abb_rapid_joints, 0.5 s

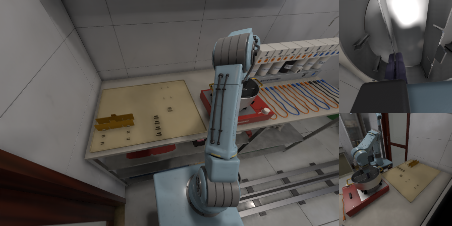R joints 13 39 -36 80 0 82 16, 537 -318 199, 0 0 -100, -100 1 0, 2. Torso joints 465. Base. Head -12 51. Camera 15 169 647, 62 -13 -77, -21 -98 0
MoveAbsJ [12.7,38.7,-35.9,79.6,-0.4,81.9,16.0], vmax, fine, tool0;
g_MoveTo 1.9;
Set_torso [465.0];
Set_base [0.0,0.0,0.0];
Set_head [-11.9,50.5];

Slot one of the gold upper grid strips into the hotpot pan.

MoveAbsJ [12.7,38.9,-35.9,79.0,-0.5,82.3,16.3], vmax, fine, tool0;
g_MoveTo 14.0;
